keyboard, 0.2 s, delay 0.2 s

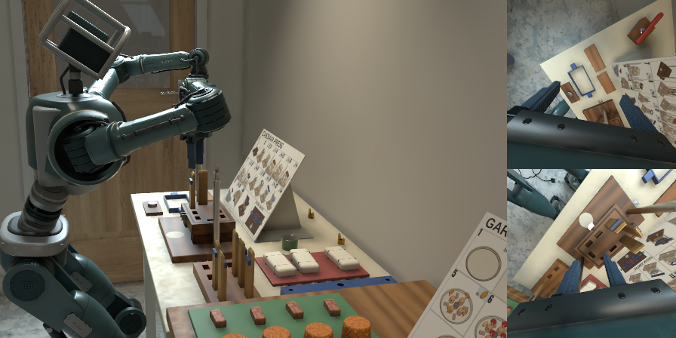R -153 407 1598, 1 100 1, 30 -1 95, 42. L -185 352 2031, 0 100 0, 92 0 -39, 110. Base. Camera 658, 1 26 97, 100 -3 0

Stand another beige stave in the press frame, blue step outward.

R> d8 r10 s34 e15
